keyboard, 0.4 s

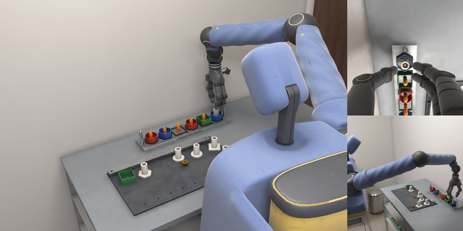R 158 907 1690, 2 100 -3, 41 -4 -91, 35, tips 0 -30 176, 15 28 178, -15 28 178. Base. Camera 1822, -3 50 87, 100 6 0

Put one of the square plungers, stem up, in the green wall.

> a6 r5 s63 i1 e7
